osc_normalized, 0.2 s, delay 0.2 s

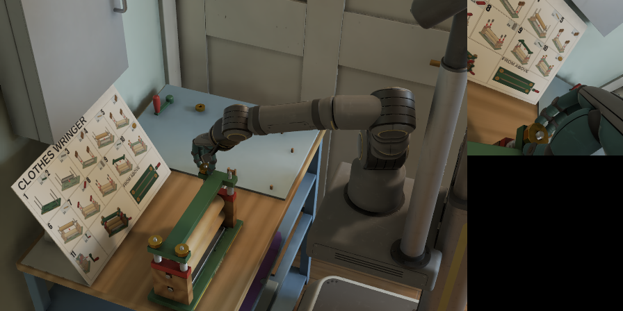R 435 173 188, 1 1 -100, 86 -51 1, 21, tips 14 21 104, 19 56 105, 3 54 105. Base. Camera -86 1260 1249, 29 -70 -65, -93 -37 -1

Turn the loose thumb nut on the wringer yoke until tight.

[0.000, 0.000, 0.000, 0.007, 0.004, -0.059, 0.84, 0.000, 0.000, 0.000, 0.000, 0.000, 0.000, 0.000, 0.000, 0.000, 0.000, 0.000, 0.000]
